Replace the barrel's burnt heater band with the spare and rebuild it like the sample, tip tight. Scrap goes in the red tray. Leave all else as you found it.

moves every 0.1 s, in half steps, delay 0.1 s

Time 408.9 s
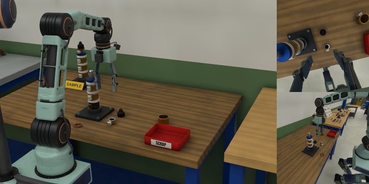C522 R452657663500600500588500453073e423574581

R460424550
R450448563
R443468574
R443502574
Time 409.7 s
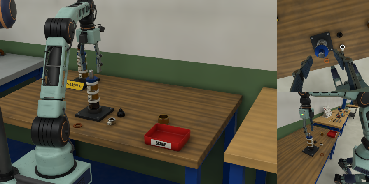C522 R435650685500600499589500453073e422582599

R500540500
R500520500
R500508500
hold
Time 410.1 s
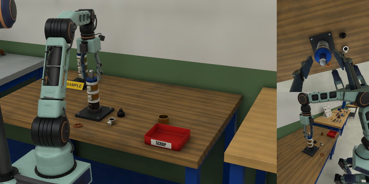C522 R435658685499600499589500453073e422582599

hold
R500500500500500500477
hold
hold
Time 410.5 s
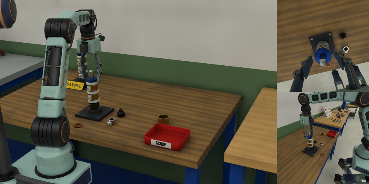C522 R435658685499600499589500453064e422582599

hold
hold
hold
R500500500500500500493
R500500500500500500504
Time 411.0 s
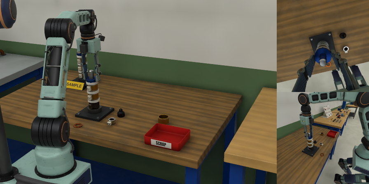C522 R435658685499600499588500453055e422582599

hold
hold
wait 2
R500480500
R500458500
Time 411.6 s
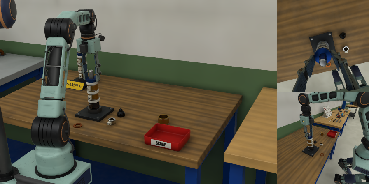C522 R435657685499600499588500453055e422582599

R500436500
R494430501
R468444502
R434466503
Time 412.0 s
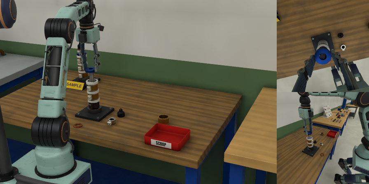C522 R432643686499600500588501453055e421582599

R412498506
R406526507
R416552507
R430570505
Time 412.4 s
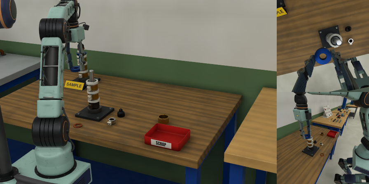C522 R413648687500600499589499453055e415582599

R446584503
R460592503
R472596502
R476600501
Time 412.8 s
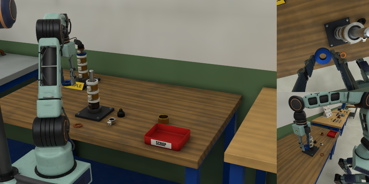C522 R404668687500600499588500453055e412583601

R478600501
R478598503
R484594502
R490586501
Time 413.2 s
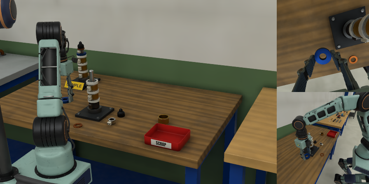C522 R399689688500600499588500453055e410587607

R496566499
R500548500
R502528500
R500520500
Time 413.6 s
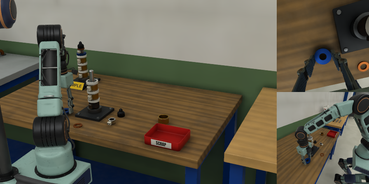C522 R399701688500600499588500453055e410590611

R500508500
hold
hold
R500500500
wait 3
R500500500500500500516
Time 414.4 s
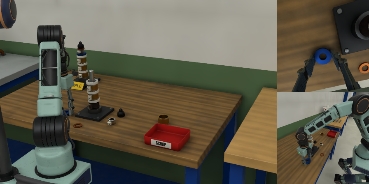C522 R399702688500600499588500453055e410591611

hold
hold
hold
R500492500
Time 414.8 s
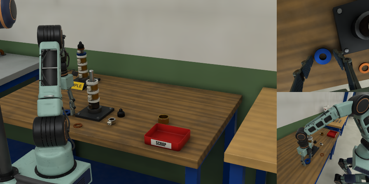C522 R399702688500600499588500453071e410591611

R500470500
R500444500
R504418499
R512404498500500500504
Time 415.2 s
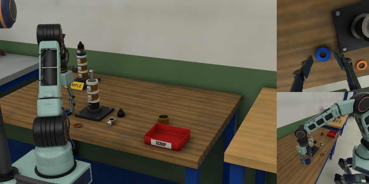C522 R399693688500600499588500453071e410587607

R518396500
R522398499498500500500
R522400497
R524400497
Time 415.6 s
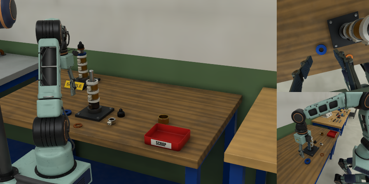C522 R403670687500600499589500454075e412583601

R530400498
R542406498
R558420496
R578438496
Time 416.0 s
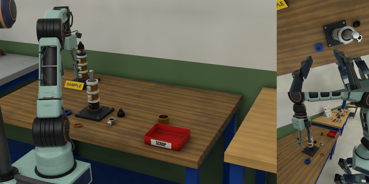C522 R411649687499600499589500454075e415582599

R592460494
R594492493
R580532495
R554564497
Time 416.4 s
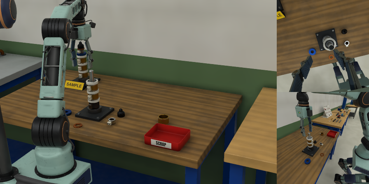C522 R430643685499600499589500453075e421582599

R526576499
R506568501
R498550500
R500530500
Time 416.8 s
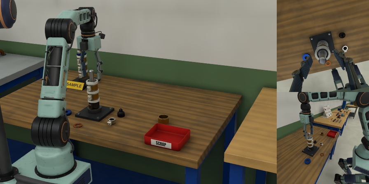C522 R435658685499600499589500454075e422582599

R500514500
hold
hold
R500500498500500500477
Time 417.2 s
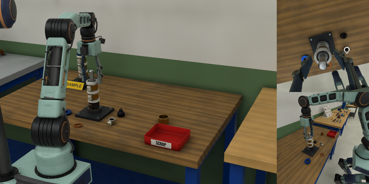C522 R435661685499600499589500453075e422582599

hold
R500500500
hold
hold
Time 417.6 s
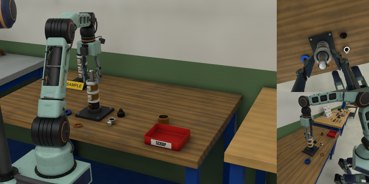C522 R435661685499600499589500453057e422582599

hold
R500500500500500500493
R500500500500500500504
hold
hold
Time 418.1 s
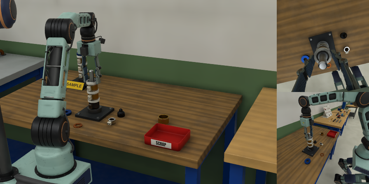C522 R435661685499600499589500453057e422582599

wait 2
R500474500
R500446500
R500422500
R504418501
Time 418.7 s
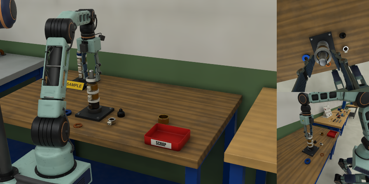C522 R435653685499600499589500453057e422582599

R533434508
R569462515
R595494519
R604518520
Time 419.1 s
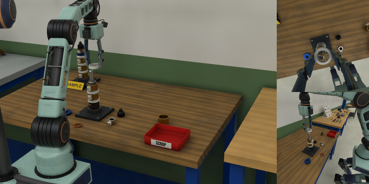C522 R444641688499600499589500454057e427587604

R598542521500500498500
R586562521
R569580515
R554592511
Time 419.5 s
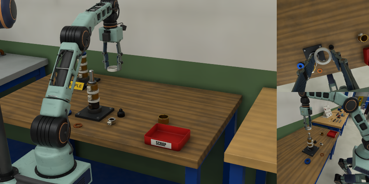C522 R464652692499600498589500454057e436595611

R540602509
R531604508
R529606506
R527602506
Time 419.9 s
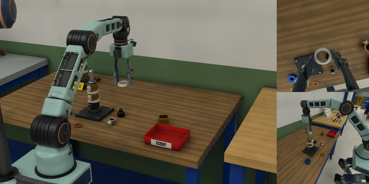C522 R473674694499600498589500454057e440599614

R521600505
R513594504
R506574501
R502552500
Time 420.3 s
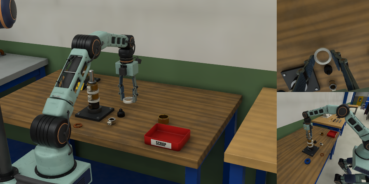C522 R477696694499600498588500453057e443604618

R500532500
R500522500
hold
hold
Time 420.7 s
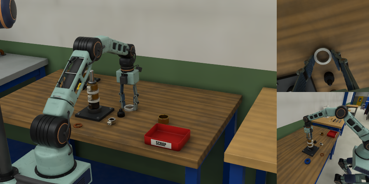C522 R477702694500600499588500453057e443605618

R500502500500500500516
hold
hold
R500500500
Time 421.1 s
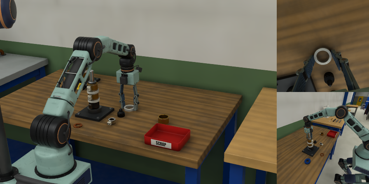C522 R477702694500600499588500453069e443605618

R500496500
R500476500
R500448500
R496422499
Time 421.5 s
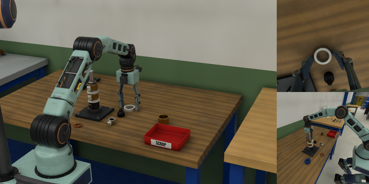C522 R477699694500600499588500453073e442604617

R490406497500500500494
R481398496
R475398495
R473398494
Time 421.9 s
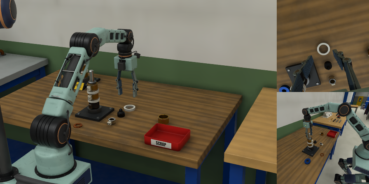C522 R474678694500600500589500453067e439598613

R471400494
R469400492
R462406491
R446416489
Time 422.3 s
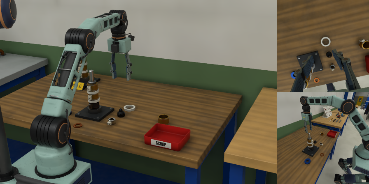C522 R468656692500600500589500454067e436594610

R430428487
R415448481
R404470479
R400494479
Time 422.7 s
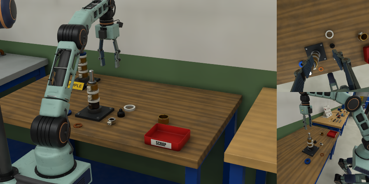C522 R452642689500600499589500454067e427587605

R409518480
R438556486
R471584494
R492592499
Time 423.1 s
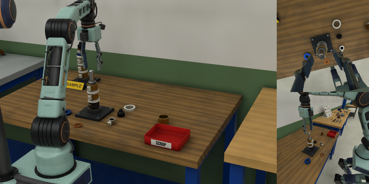C522 R435650685501600499589499454067e422582599

R498578500
R502556500
R502538502
R500518500
